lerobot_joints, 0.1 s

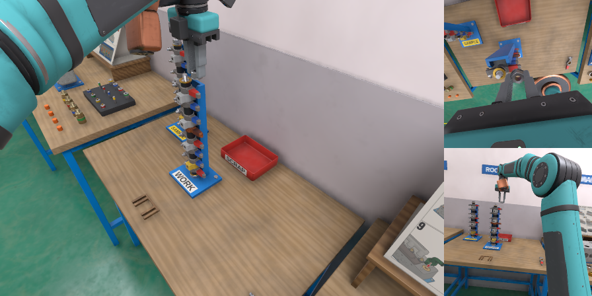R joints -34 14 65 0 100 -156, 667 402 399, 0 0 -100, 16 -99 0, 23. Base. Camera 406 -83 633, 43 63 -65, 82 -57 0
{"j1.pos": -33.6, "j2.pos": 14.3, "j3.pos": 65.4, "j4.pos": 0.0, "j5.pos": 99.9, "j6.pos": -155.6, "grip.pos": 21, "forward.pos": 0.0, "left.pos": 0.0, "turn_left.pos": 0.0}

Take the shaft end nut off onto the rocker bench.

{"j1.pos": -29.5, "j2.pos": 11.2, "j3.pos": 72.8, "j4.pos": -0.1, "j5.pos": 95.8, "j6.pos": -156.7, "grip.pos": 0, "forward.pos": -0.1, "left.pos": 0.0, "turn_left.pos": 0.0}
